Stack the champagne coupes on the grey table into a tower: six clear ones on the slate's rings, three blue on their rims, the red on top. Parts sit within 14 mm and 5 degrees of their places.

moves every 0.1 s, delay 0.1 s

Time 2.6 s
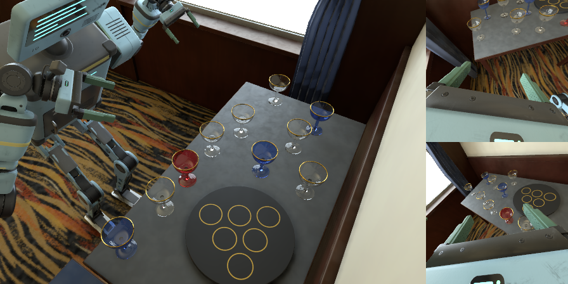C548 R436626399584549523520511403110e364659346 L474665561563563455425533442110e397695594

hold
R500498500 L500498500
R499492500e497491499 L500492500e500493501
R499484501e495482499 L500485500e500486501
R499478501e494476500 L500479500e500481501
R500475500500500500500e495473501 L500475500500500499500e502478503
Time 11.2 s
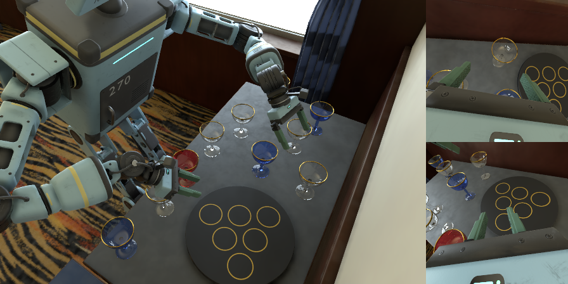C548 R491685372582557506508500400044e385636325 L572681418547577456431500427110e534645518

hold
L501501498
R499500498500504500500 L504506491
R498501495501508500500 L508512482
R497501493501512500500 L514521472
R496502491500515500500 L519527465
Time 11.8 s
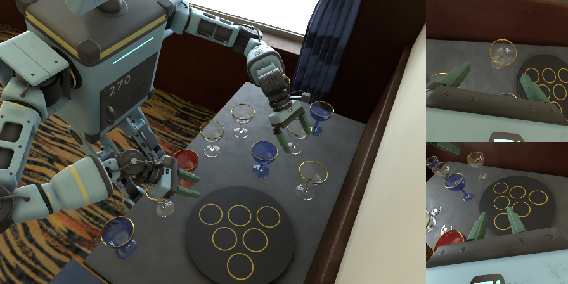C548 R491685371582557502502500400044e385637326 L574684414547577456431500427110e534646513

R496502490500517499500 L520530467
R496501490500518499500 L519529472
R494501490499518500500 L517526479
R494501490499518500500 L514521484
R494502489500518499500 L511517489
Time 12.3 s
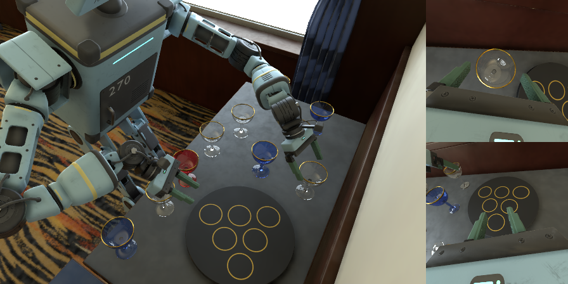C548 R488686365579557476471500404044e388643327 L584699399547577456431500427110e530650494

R494503490500518499500 L508514492500500500473
R494502490500517500500 L505509495
R495502491500515500500
R496501493499512500500 L500501499
R497501496499509500500
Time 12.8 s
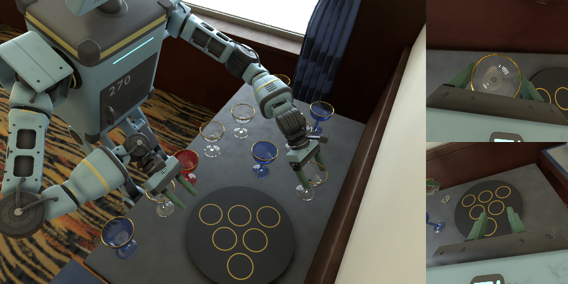C548 R485687360568556453443501418044e395650330 L588705395547577456431500427091e527651486

R498501498
hold
hold
hold
L498491498
L494482494499501500500
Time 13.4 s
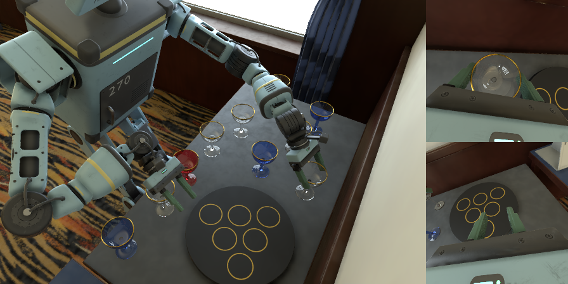C548 R484688359564556447436500423044e397652331 L588705395547577456431500427091e527651486

L484474485499504500500
L473476477500507500500
L465479470500509500500
L462485469500510500500
L462488468500511500500
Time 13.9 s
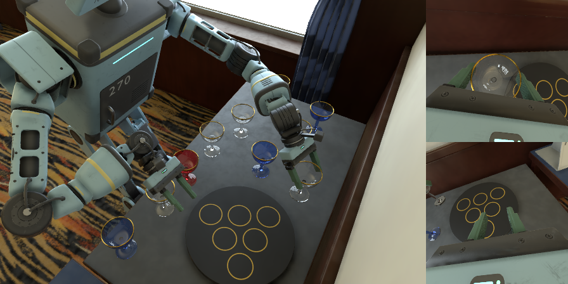C548 R484688359564556447436500423044e397652331 L579695387543576452426500433091e528648484

L462489467500511500500
L461491466500510500500
L460493466500510500500
L462495468500510500500
L465496471499510500500
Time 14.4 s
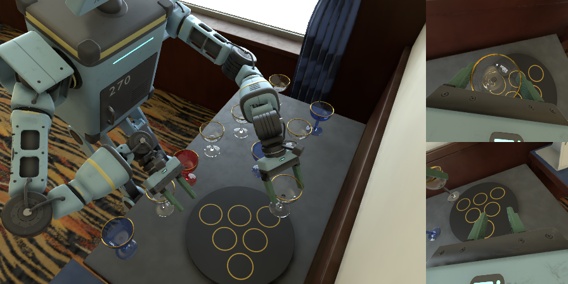C548 R484688359564556447436500423044e397652331 L558689369533577445414500448091e523646473

L474497478499507500500
L483498485500505500500
L491499493
L497500498
hold
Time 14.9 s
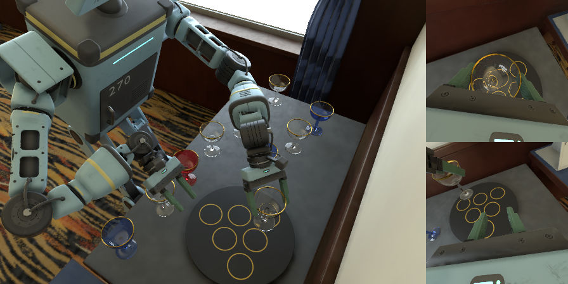C548 R484688359564556447436500423044e397652331 L544688356525576441408500461091e518645465

hold
L495505494
L491511487
L488517483
L489519484
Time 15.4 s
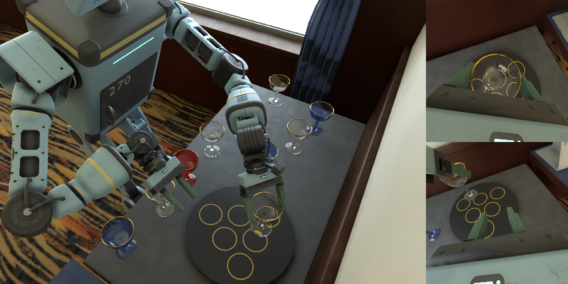C548 R484688359564556447436500423044e397652331 L541691353525577441408499461091e515645462

L492518488
L495515492
L497512496
L498509498
hold
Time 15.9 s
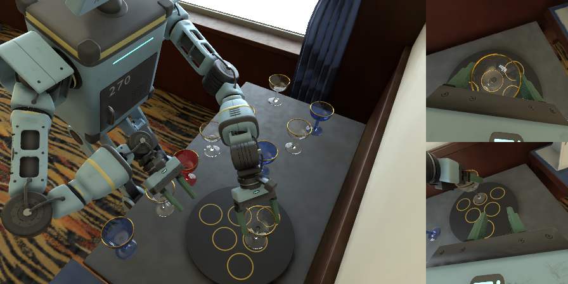C548 R484688359564556447436500423044e397652331 L538700348525577441408500461091e507647454

hold
hold
hold
L500500500500500500519
hold
hold
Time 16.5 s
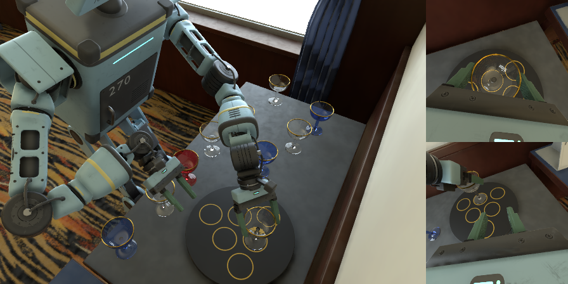C548 R484688359564556447436500423044e397652331 L538700347525576441408500461100e506647454

hold
L499499501
L497493506
L496486512
L495483517
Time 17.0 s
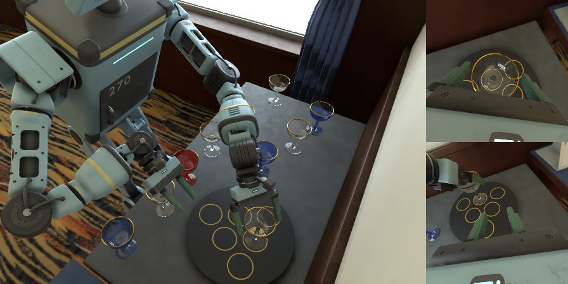C548 R484688359564556447436500423044e397652331 L537698349525576441408500461110e508648456

L493481521500501500500
L491481529499503499500
L490482538499504499493
L490485546499506500500
L489488550498508500494
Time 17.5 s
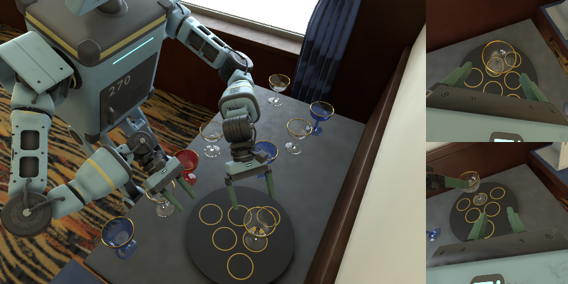C548 R484688359564556447436500423044e397652331 L532688365524575438406500465103e521650472

L489492552498508500500
L489494552498508500496
L489496553497509500500
L489498553497509500496
L489499554497509500500
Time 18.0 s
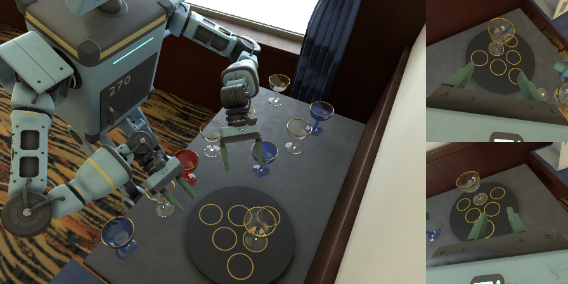C548 R484688359564556447436500423044e397652331 L526684393514572432402500479091e531652502

L489499553497509500495
L489500553497509500500
L488501553497508500496
L488503553497508500500
L488504552497507500495
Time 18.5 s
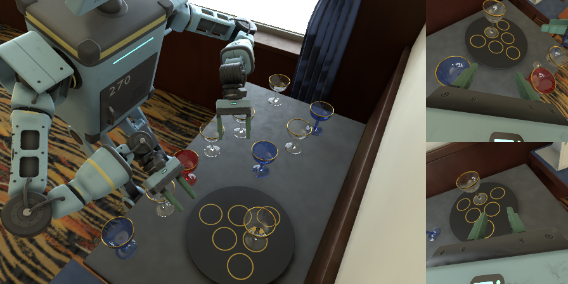C548 R484688359564556447436500423044e397652331 L520683422504568426400500495082e530648535

L487506552496507500500
L487508549496506501494
L490507538497504501500
L493505525
L494506518499501500500
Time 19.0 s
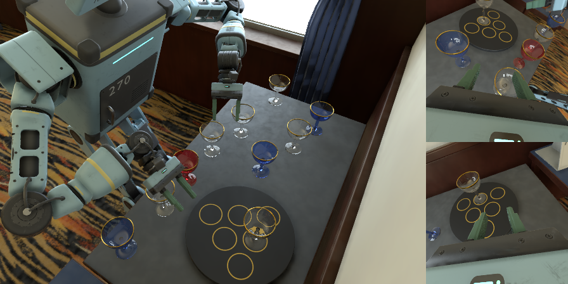C548 R484688359564556447436500423044e397652331 L513686446496563422400500505071e519637563

L494506517499502500500e494483513
L494506519499502500492e496477511
L492511524498499500500e490481516
Re502497499 L486519531496497500500
L484521527496496501490
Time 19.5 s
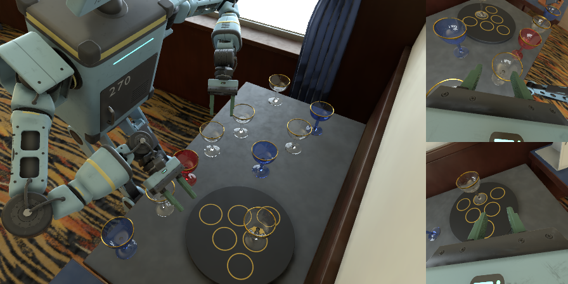C548 R484688359564556447436500423044e397652331 L509691458496560420400500505063e514628571

L488517514498495501500
L493514504499495500500
L494513501499495500500
L494513502499494500500
L494512502498494500500
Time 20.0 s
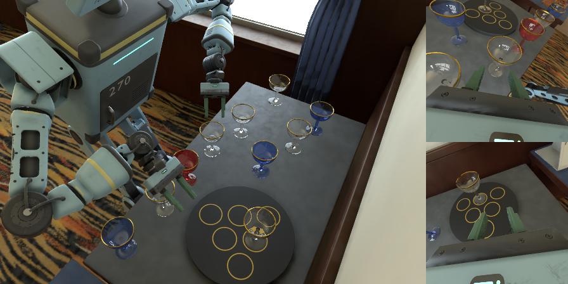C548 R484688359564556447436500423044e397651331 L503700464503558418400500496053e509631576

L493514499498492500494
L492521493498488499500
L491524489498486499500
L492519490499488500497
L495511493499492500500
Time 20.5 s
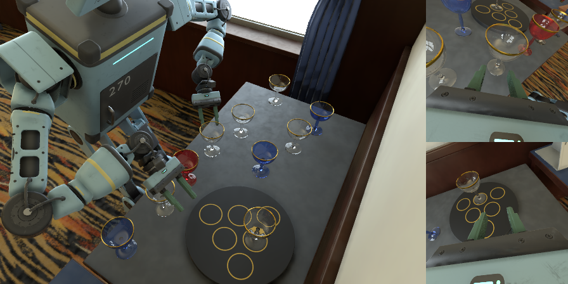C548 R484688359564556447436500423044e397651331 L499710462519555418403500477044e506645573

L498506496
L500502499500499500500
hold
hold
L501505493
L502510485
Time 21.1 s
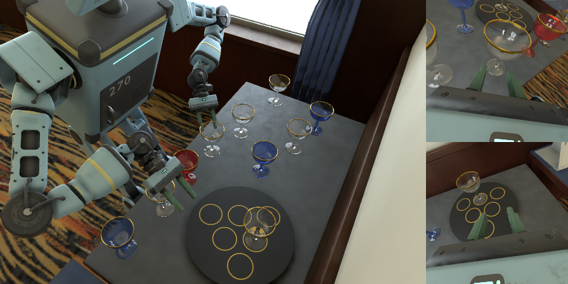C548 R484688359564556447436500423044e397651331 L498712460523554419404500472044e505651571

L504514478
L505516475
L505515477
L504513481
L504510485
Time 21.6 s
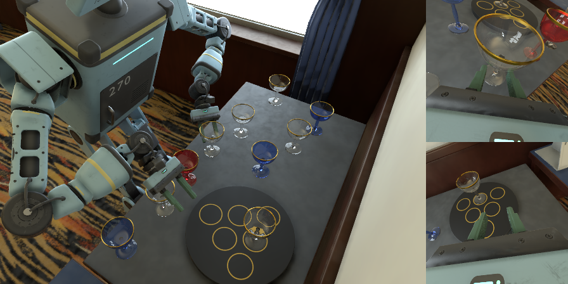C548 R484688359564556447436500423044e397651331 L500720449523554419404500472044e506662562

L503507489500500499464
L502504493
L501502497
L500501499
hold
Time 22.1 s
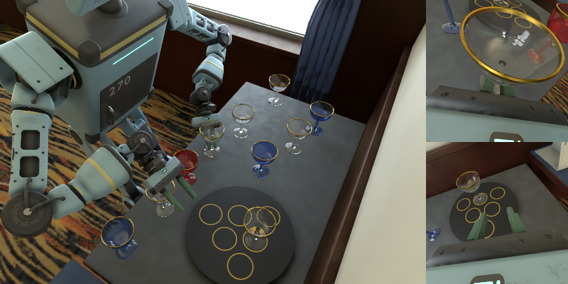C548 R484688359564556447436500423044e397651331 L501723444524554419404501472012e507666557

hold
L502491496500500501500
L505481489500498501500
L512474477500496500500
L517473467500494500500
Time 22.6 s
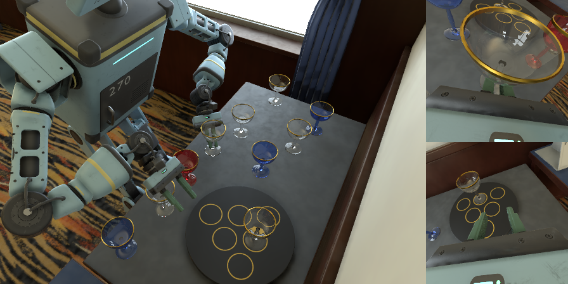C548 R484688359564556447436500423044e397651331 L503719442524554419404500471012e508665556

L521475460500493500500
L522478457500492500500
L522480455500491500500
L522482455500491500500
L522484455500491500500
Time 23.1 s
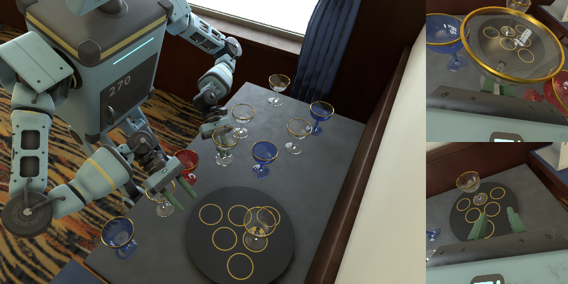C548 R484688359564556447436500423044e397651331 L515706417537554424410499456012e516670535

L522486454500491500500
L522488453500490499500
L523490454500490499500
L526494455500490500500
L530498456500491500500
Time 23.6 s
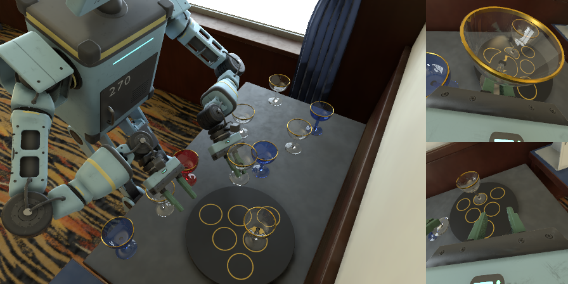C548 R484688359564556447436500423044e397651331 L528700392550554432419500441012e518673507

L536504461500492500500
L540508468500493500500
L542512476499495500500
L541514483499496499500
L534513489
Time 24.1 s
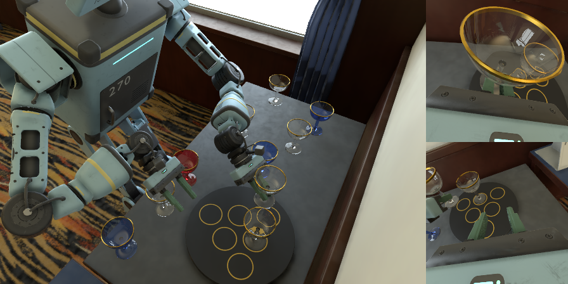C548 R484688359564556447436500423044e397651331 L548704374558555440428500431012e515669485

L524509494
L513505498
L504501501500499500500
hold
hold
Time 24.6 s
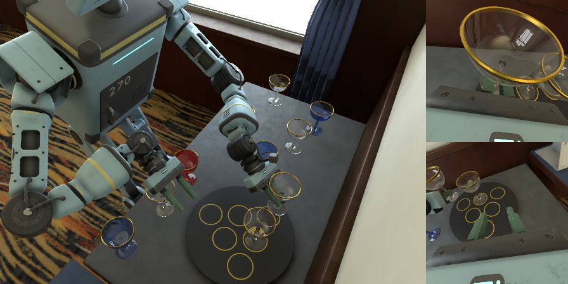C548 R484688359564556447436500423044e397651331 L557707372559554441429500429012e514666480

L495507498
L490513496
L487518495
L489519495
L492518497
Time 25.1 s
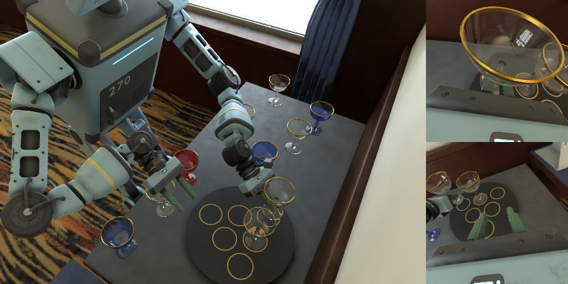C548 R484688359564556447436500423044e397651331 L553713370559555441429500429012e512668478

L495514499
L497511499
L498508499
hold
L500501500
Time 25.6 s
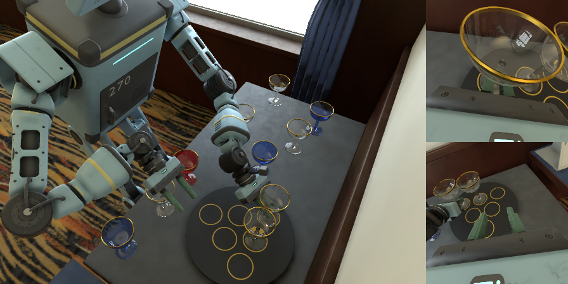C548 R484688359564556447436500423044e397651331 L551719369559554441429500429012e508671475

hold
hold
L500501500500500500532
hold
L500500500
hold
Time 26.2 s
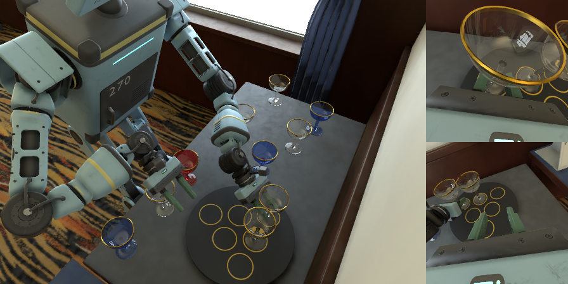C548 R484688359564556447436500423044e397651331 L551720369559554441429500429040e507671475

hold
hold
L497497504
L491492510
L485486517
L480482522e506509527
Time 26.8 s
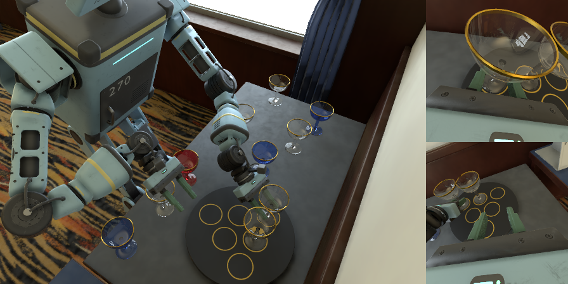C548 R484688359564556447436500423044e397651331 L549718371559554441429500429044e509672478

L477480526500498500500
L476478529500497500500
R501500505500499500500 L476476533500496500500
R504499516500497500500 L477476537500494500500
R507499529500495500500 L479475540500493500500
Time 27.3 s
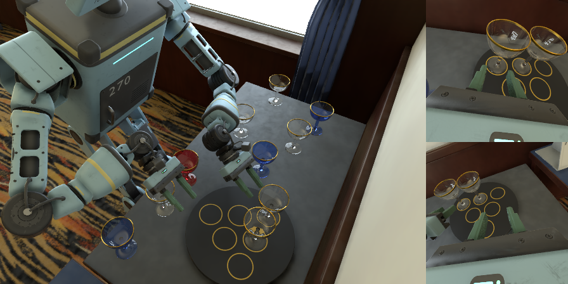C548 R484688359564556447436500423044e398651331 L538708384561554442431500427044e511676493

R509500541500492500500 L483476543501492500500
R511500548500490500500 L490477546501491500500
R512499551500490500500 L498479548500491500500
R512500553500490500500 L505480549500490500500
R512501553500490499500e535513523 L510483550500490500500
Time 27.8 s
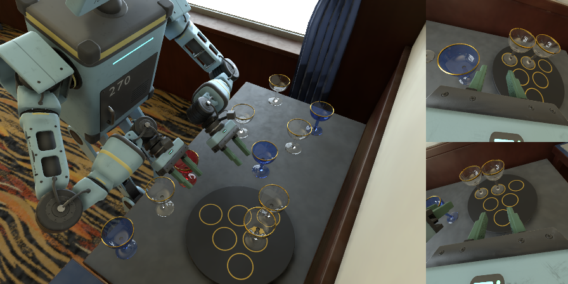C548 R489687382571556458449500414044e412659338 L529693409569554452443500418044e512678507

R512502552500489499500 L514487551500490500500
R512503552500489500500 L517491551500491500500
R511504553500489500500 L519493550500491500500
R511505552500489499500 L519496550501491500500
R512508552500489499500 L519498550500491500500
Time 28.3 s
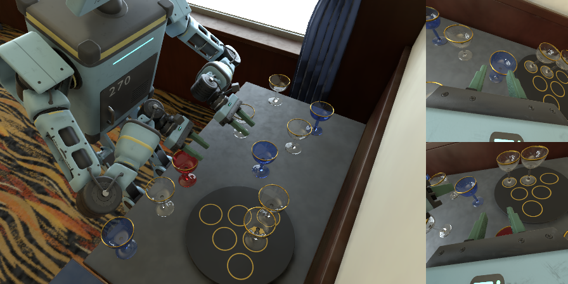C548 R496689411579555472467500406044e429666353 L536687437576554465458500409044e515674528

R512509552500489499500 L518501551500491500500
R511511551500489500500 L517505551500492500500
R511514551500488500500 L516507551500492500500
R511516550500488499500 L514509550500492500500
R512517549500488499500 L512511550500493500500
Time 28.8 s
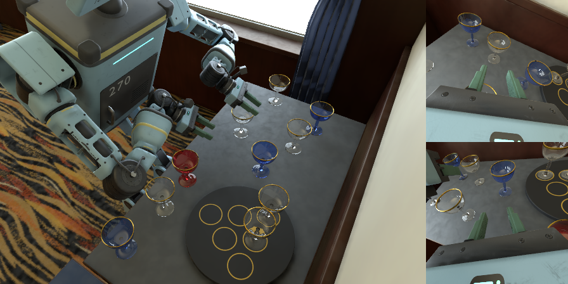C548 R502694436583555487485500401044e441670370 L545687462580554476471500404044e513663553

R511518548501488499500 L511513550500493500500
R510519545501489499500 L510515549500493500500
R508517537500491499500 L508516547501493500500
R506513528500493500500 L507516547501494500500
R504508517501495500500 L506517546500494500500
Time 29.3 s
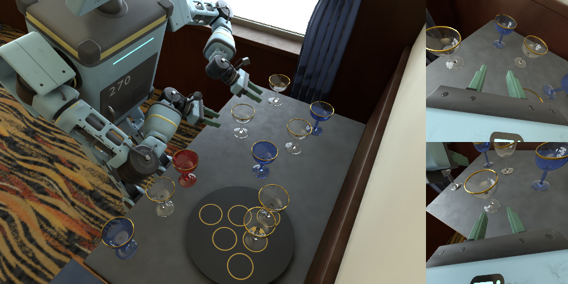C548 R508704463585553506507500400044e446673385 L551694491583554487485500401044e507645572

L505518546500494500500
L505518545500494500500
L504516542500495500500
L503515536500496500500
L502513529500496500500
